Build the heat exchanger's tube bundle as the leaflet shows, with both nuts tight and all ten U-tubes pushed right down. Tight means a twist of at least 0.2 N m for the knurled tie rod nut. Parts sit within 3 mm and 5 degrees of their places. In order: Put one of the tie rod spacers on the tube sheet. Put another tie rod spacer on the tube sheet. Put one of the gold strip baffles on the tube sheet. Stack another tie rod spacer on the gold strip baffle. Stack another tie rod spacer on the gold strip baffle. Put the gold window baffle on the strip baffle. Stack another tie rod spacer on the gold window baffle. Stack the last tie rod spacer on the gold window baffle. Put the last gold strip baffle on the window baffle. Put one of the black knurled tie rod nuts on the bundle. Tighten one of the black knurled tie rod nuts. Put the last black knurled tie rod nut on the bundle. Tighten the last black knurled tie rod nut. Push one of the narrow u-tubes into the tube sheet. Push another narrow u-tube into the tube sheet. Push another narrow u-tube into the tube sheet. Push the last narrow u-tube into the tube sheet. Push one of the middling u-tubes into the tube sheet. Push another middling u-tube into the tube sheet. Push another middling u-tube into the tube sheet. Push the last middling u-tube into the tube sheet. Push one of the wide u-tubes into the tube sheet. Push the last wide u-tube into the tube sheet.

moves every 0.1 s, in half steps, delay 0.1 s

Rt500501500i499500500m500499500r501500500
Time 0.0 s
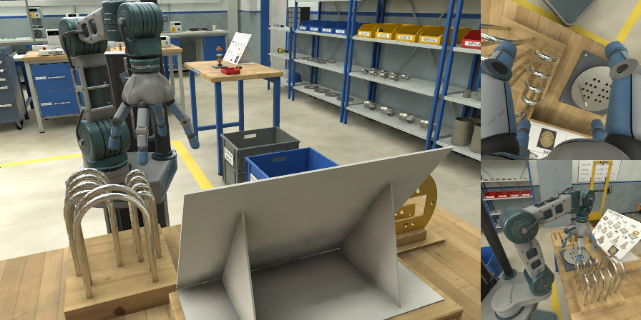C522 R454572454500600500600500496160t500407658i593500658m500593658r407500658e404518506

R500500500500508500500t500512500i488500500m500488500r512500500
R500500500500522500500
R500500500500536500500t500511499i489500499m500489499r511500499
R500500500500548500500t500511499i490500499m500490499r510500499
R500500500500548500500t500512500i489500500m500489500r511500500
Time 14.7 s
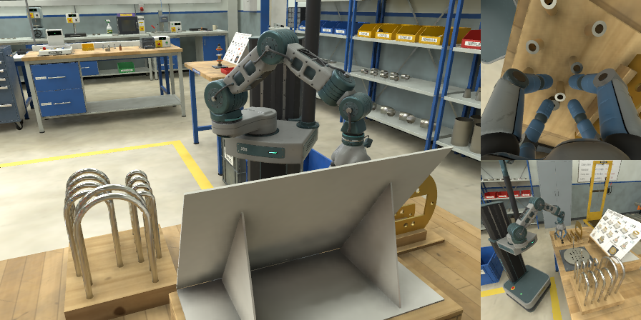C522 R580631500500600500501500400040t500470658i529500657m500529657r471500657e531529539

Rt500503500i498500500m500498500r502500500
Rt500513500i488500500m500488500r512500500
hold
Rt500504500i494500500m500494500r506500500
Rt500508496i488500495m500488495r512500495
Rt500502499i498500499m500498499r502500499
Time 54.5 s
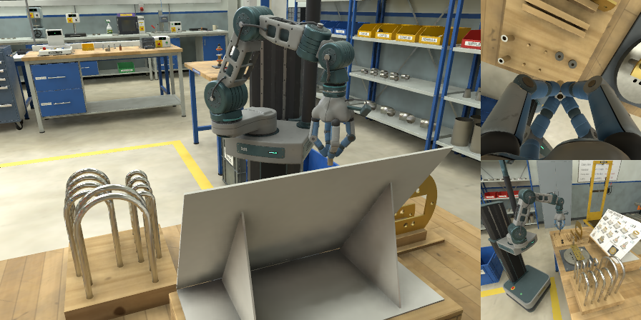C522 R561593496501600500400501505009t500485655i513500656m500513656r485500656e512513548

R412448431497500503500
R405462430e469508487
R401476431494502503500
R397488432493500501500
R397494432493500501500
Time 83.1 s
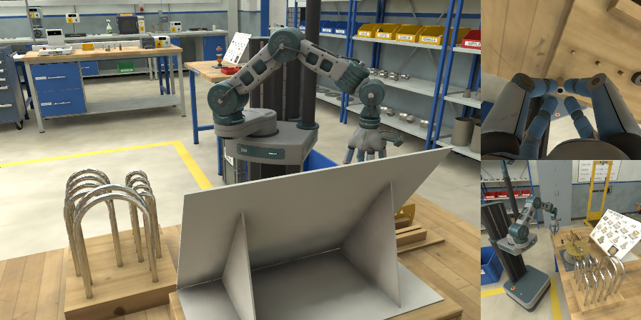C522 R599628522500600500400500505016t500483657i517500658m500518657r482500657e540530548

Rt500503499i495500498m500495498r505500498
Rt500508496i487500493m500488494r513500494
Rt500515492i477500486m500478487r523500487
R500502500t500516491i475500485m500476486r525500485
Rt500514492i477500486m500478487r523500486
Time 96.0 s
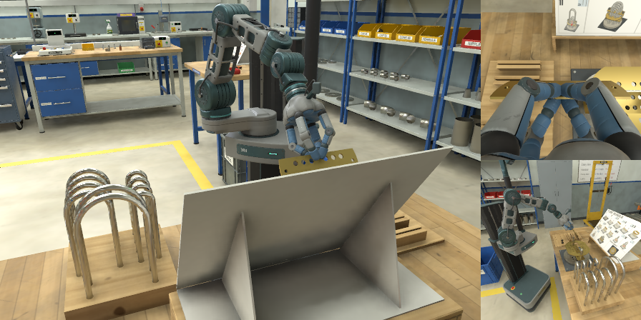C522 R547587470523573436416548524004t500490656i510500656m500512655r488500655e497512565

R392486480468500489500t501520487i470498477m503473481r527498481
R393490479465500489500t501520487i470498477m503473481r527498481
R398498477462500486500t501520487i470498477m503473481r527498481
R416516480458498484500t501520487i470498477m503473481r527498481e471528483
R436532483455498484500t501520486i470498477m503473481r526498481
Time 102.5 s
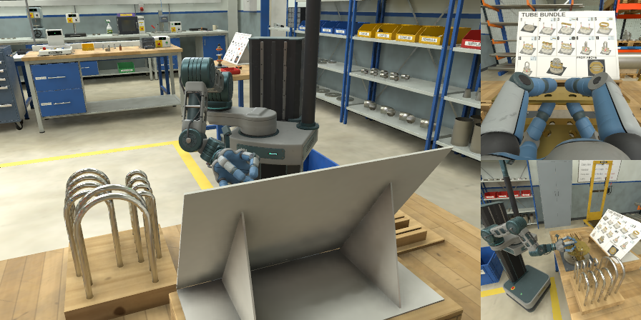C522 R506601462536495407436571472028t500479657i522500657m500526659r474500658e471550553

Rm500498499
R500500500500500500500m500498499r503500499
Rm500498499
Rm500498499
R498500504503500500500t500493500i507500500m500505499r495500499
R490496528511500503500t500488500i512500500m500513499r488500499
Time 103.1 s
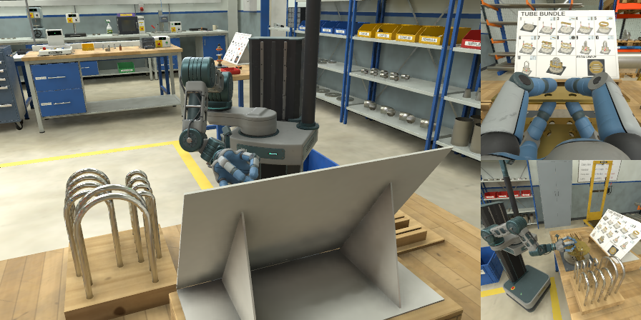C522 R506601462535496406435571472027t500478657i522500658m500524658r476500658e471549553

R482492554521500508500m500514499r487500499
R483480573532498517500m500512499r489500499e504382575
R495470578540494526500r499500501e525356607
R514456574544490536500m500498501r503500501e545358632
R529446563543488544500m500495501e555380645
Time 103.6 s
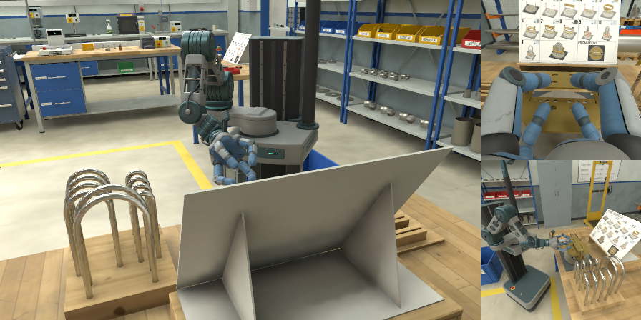C522 R504597478536524410425565487054t500467657i533500658m500540656r463500657e475520575

R537438558546486550500
R544434563550482554500m500497500
R551434567551474556500
R559444568552464553500
R565456565552456550500
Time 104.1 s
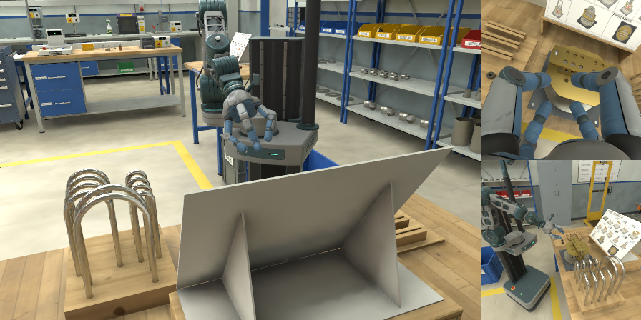C522 R515583495528572437405529490049t500467657i534500658m500534657r466500658e480507600

R572466564552452545500
R574472563551450543500
R572476561549448542500
R567480555544454536500
R553486543536464530500
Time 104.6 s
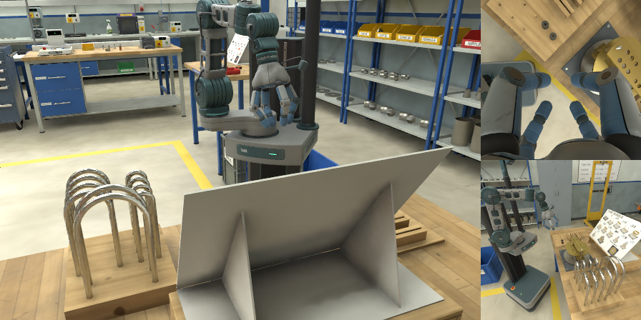C522 R533576514511598485411503455048t500467657i534500658m500534657r466500658e486507581

R536490530523476519500
R518496513514488509500
R504498504506496503500
hold
hold
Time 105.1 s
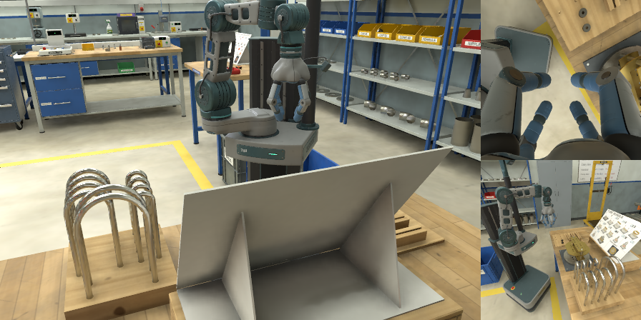C522 R538574519500600500418500443048t500467657i534500658m500534657r466500658e491508574

hold
hold
B500500498
B500500488
B500500472
R497500500 B500500457
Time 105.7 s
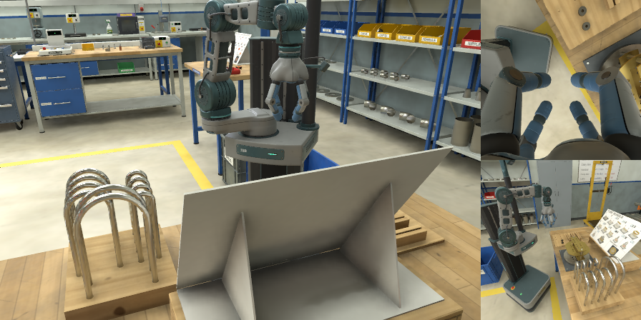C522 R535574519500600500416500446048t500467657i534500658m500534657r466500658e490508575

B500500446
B500500437
B500500432
B500500430
B500500432
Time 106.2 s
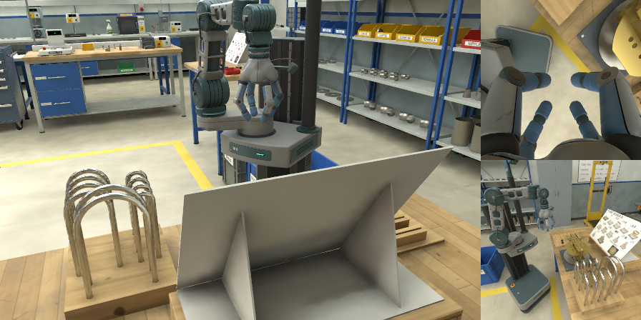C522 R511574520500600500405500467048t500467657i534500658m500534657r466500658e481508585

B500500437
B500500446
B500500457
B500500470
B500500485
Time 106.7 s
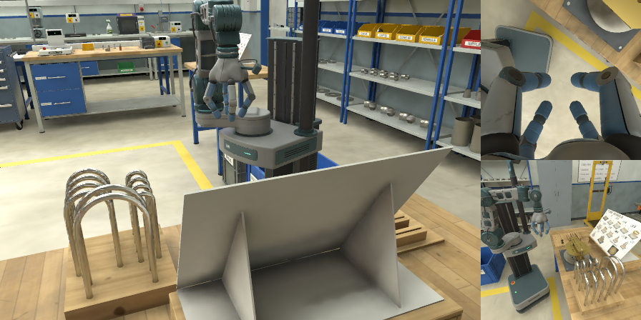C522 R494574524500600500401500485048t500467657i534500658m500534657r466500658e477508593

R501500499 B503500496
B511500501
B522500501
B532500501
B541500500
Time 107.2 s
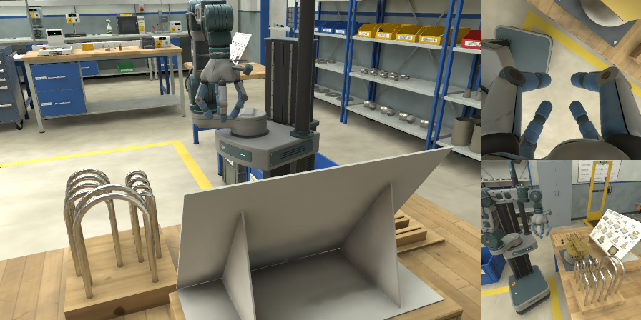C522 R486574518500600500401500487048t500467657i534500658m500534657r466500658e470508588

B549500500
B555500500
B560500500
B564500500
B565500501
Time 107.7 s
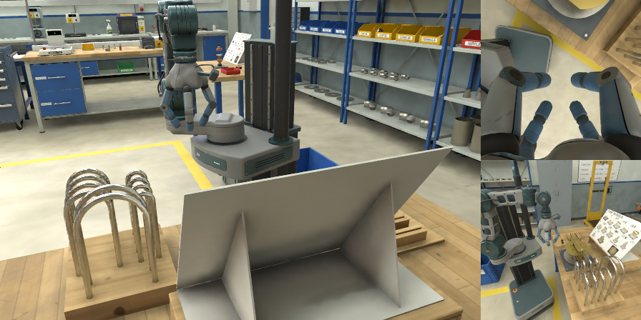C522 R463574498500600500401500487048t500467657i534500658m500534657r466500658e446508568

B564500501
B562500501
B558500500
B551500500
B544500500
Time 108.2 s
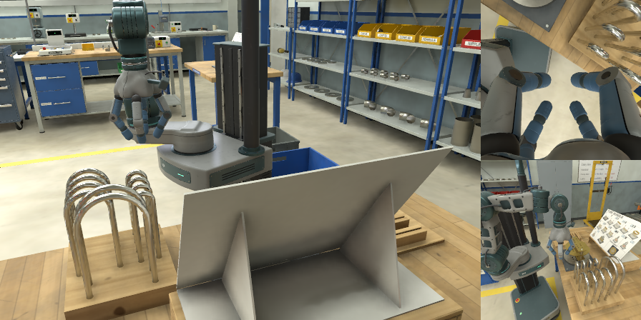C522 R437574476500600500401500486048t500467657i534500658m500534657r466500658e421508546

B535500501
B525500501
B515500500
B506500501
B500500507
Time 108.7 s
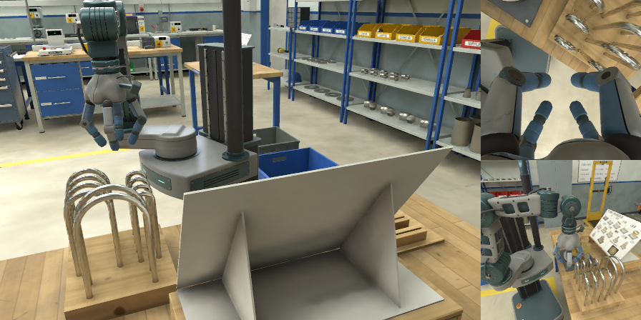C522 R428574468500600500401500486048t500467657i534500658m500534657r466500658e411508538

B499500518
B500500530
R501500499 B500500540
B500500549
R503500500 B500500557
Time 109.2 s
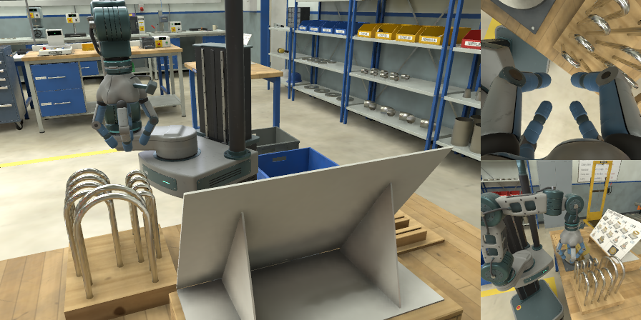C522 R440574465500600500403500474048t500467657i534500658m500534657r466500658e414508533

B500500563
B500500569
B500500573
B500500576
B500500577
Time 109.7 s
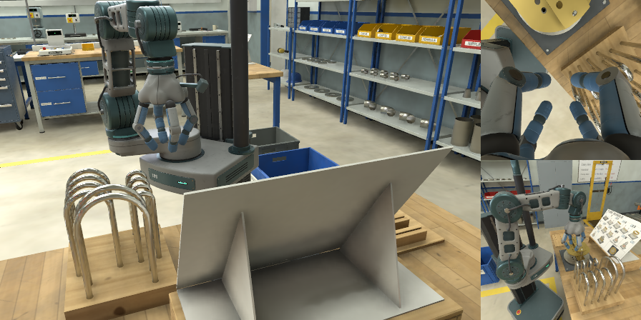C522 R463574463500600500412500452048t500467657i534500658m500534657r466500658e421508523

R501500501 B500500577
B500500575
B500500571
B500500565
B500500559
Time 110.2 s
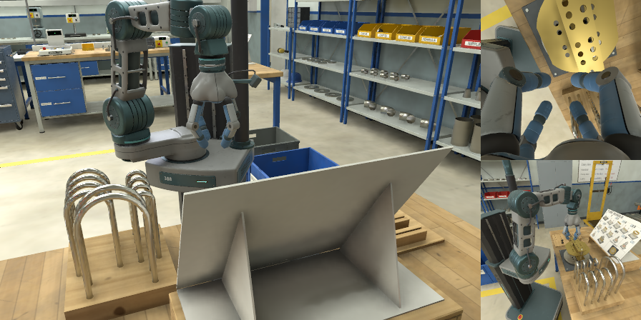C522 R492574468500600500431500427048t500467657i534500658m500534657r466500658e435508512

B500500552
R499500499 B500500543
B500500532
B500500522
B500500512
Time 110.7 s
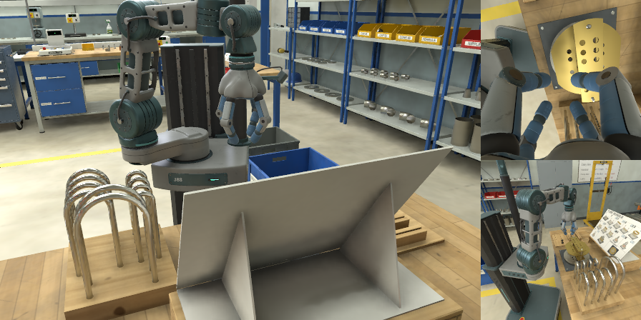C522 R505574474500600500443500418048t500467657i534500658m500534657r466500658e442508509

R497500500
hold
hold
hold
R521516508500482500500
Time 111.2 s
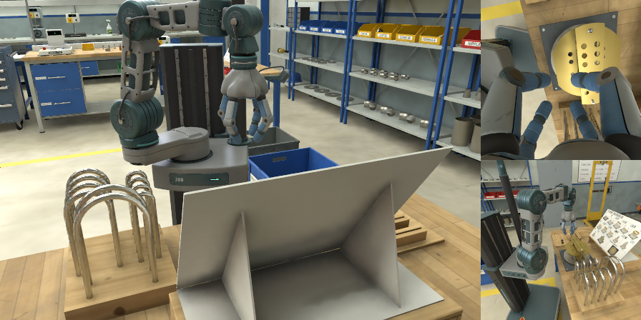C522 R506574474500600500444500417048t500467657i534500658m500534657r466500658e442508509

R543536515500462500500
R568556521500440500500
R584568529500426500500
R592576532500420500500
R595578532499418499500
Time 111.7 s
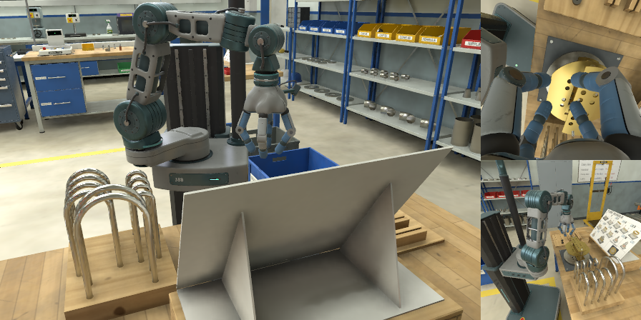C522 R523589480499600500495500400048t500467657i534500658m500534657r466500658e457511503

R595578532500416497500
R593576534501416499500
R595576532500416497500
R595580532500420497500e591546495
R584584529500434497500
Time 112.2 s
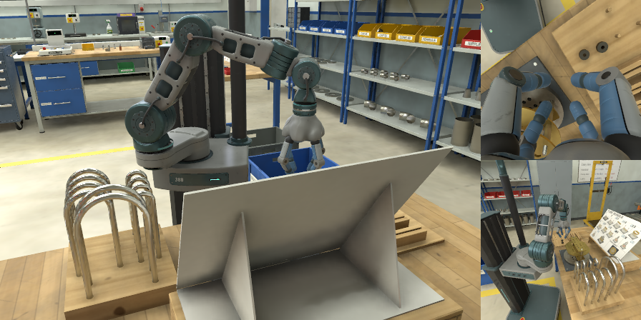C522 R548610489499600500566501424048t500467657i534500658m500534657r466500658e482520500

R568588524500450497500
R547578516500470497500
R529558508
R513530505499498499500
R503510500
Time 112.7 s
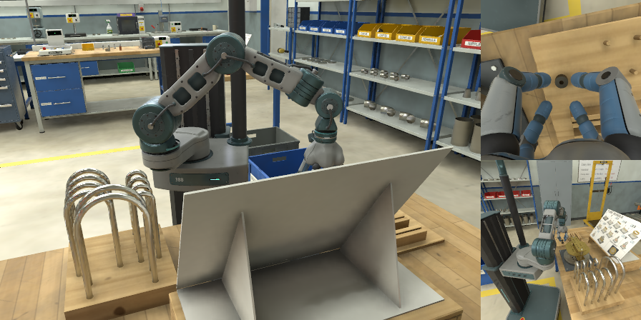C522 R560627493499600500582501443048t500467657i534500658m500534657r466500658e496529499

hold
R499500499
hold
R500510500t500504500i495500500m500495500r505500500
R500528500
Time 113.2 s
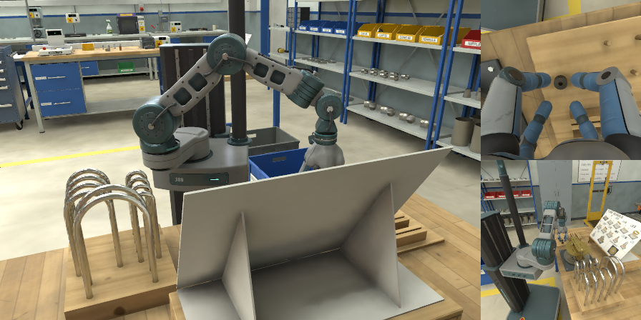C522 R560628493500600500582500443047t500467657i533500658m500533657r467500658e496530499

R499540501501500499500t500504500i495500500r505500500
R499544501t500504500i495500500m500495500r505500500
R499532499t500504500i495500500r505500500
R500516500t500504500i495500500m500495500r505500500
Rt500504500i495500500m500495500r505500500
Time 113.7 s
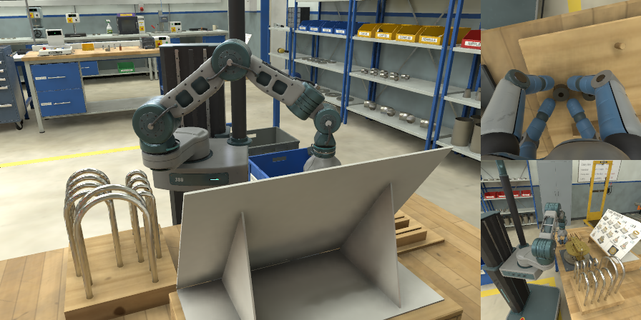C522 R560636493500600500582500443033t500474657i525500658m500526657r475500657e499533499

Rt500504500i495500500m500495500r505500500
Rt500504500i495500500m500495500r505500500
Rt500504500i495500500m500495500r505500500
Rt500502500i499500500m500495500r500500499
Rt500503498i494500497m500495497r506500497
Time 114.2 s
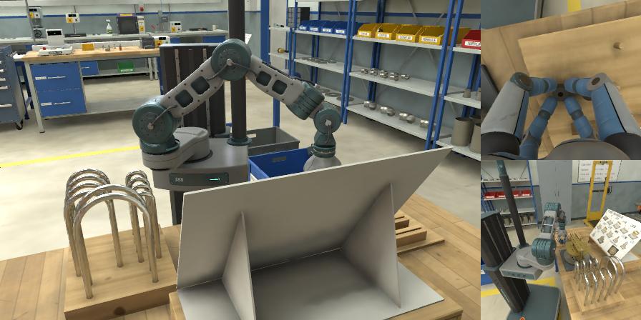C522 R560636493500600500582500443023t500479658i521500658m500521658r478500658e499533499

Rt500507496i487500493m500488493r513500493
R497498500t500512494i481500490m500482490r520500490
R497472500t500512494i481500490m500482490
R499440499500494500500
R493412493500466500500
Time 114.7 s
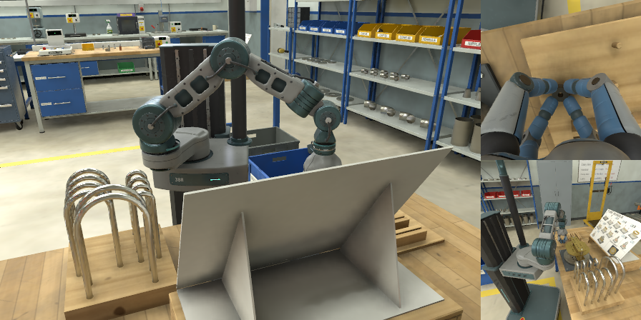C522 R560630493501600500583500444020t500480656i519500657m500519656r480500657e496530499

R488398484500434500500t500511495
R481400479500408500500e461466496
R480408478499396501500e465472497
R478412476499390501500e466472496
R478416476499390501500e472476496
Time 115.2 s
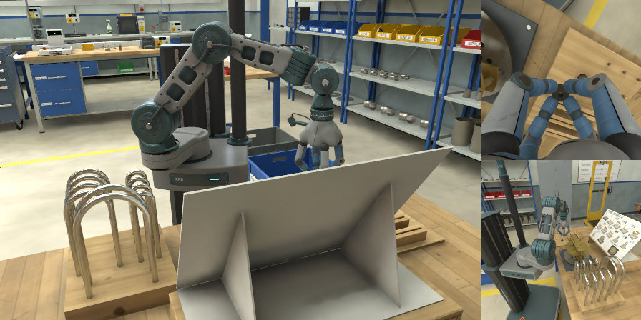C522 R556607488501600500599499512020t500480656i519500657m500519656r480500657e488522498

R474428472499390501500
R469440466499390501500
R462462459499390501500
R455480454499390501500
R448494450500390503500
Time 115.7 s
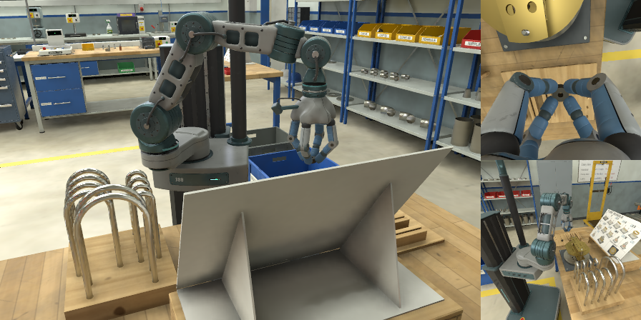C522 R546592478500600500533500594020t500480656i519500657m500519656r480500657e477515496

R447502448500390500500
R448506447500390500500
R448504450500396500500
R459502459499416501500
R470502470499438501500e483504499
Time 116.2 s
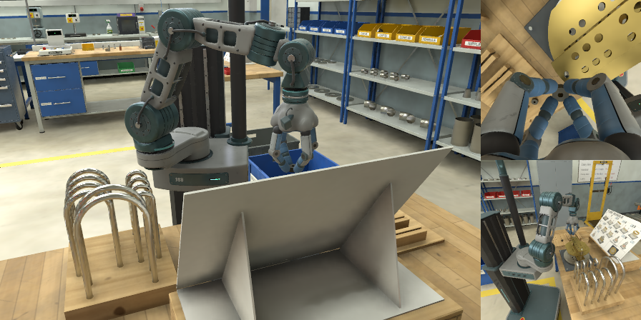C522 R533593465500600500444500583020t500480656i519500657m500519656r480500657e468513494

R485502484500466500500
hold
hold
hold
hold
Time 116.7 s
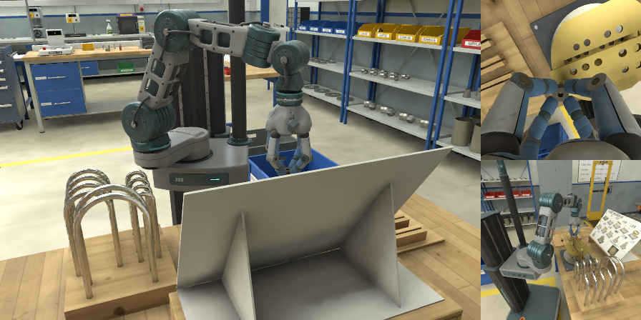C522 R531593463500600500432500573020t500480656i519500657m500519656r480500657e467514494

R499506501500492500500
R497512503500484500500
R496514501500482500500
R497516500500482500500
R501516499
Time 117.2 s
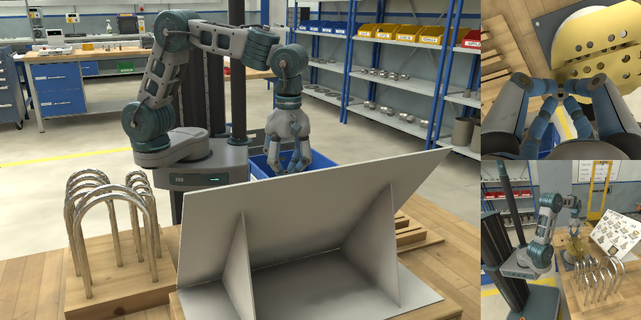C522 R530596463500600500423500564020t500480656i519500657m500519656r480500657e467514494

R500516500500496500500
R500510500
hold
R499502501
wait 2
R499502501500550500500
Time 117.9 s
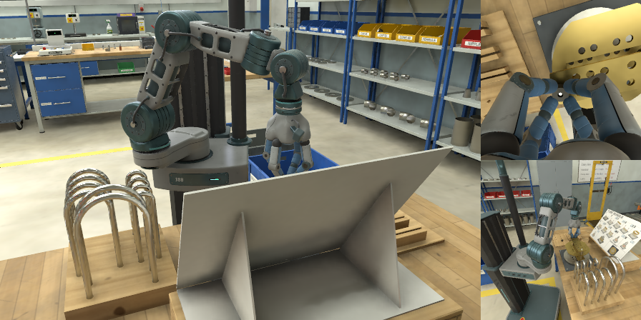C522 R531598463500600500422500563020t500480656i519500657m500519656r480500657e468515494

R499502501500600500500
R500502500500620500500
R500502500500622500500
R500502500500624500500
R499502499501624501500e500508500
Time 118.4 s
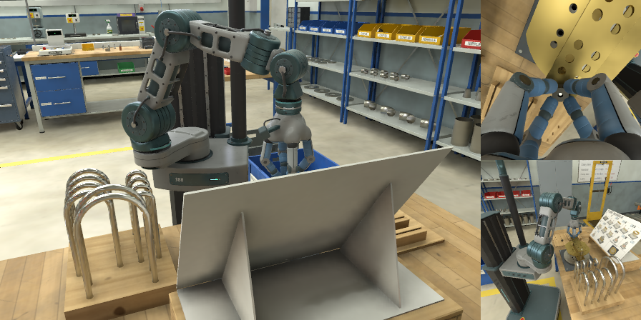C522 R531598463500600500513500599020t500480656i519500657m500519656r480500657e468514494

R499502499501622501500
R499500499500622500500
R499502499500622500500
R497500500500622500500
R497500500500622500500
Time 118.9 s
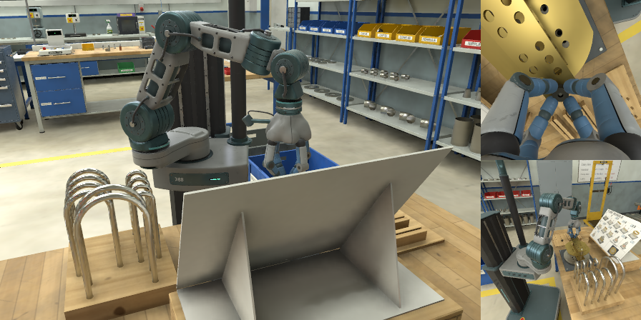C522 R531598463500600500595500532020t500480656i519500657m500519656r480500657e468515494

R497500500500622500500
R497500500500622500500e499506501
R497500500500622500500i481499490r518499491
R497500500501622499500
R497500500501620499500
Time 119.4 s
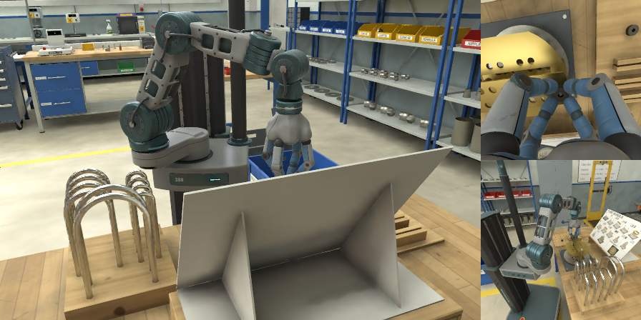C522 R531598463500600500570500429020t500480656i519500657m500519656r480500657e468516494

R497500500500620500500
R497500500500622500500
R497500500500622500500e497506503
R497500500500620500500
R499500501500620500500
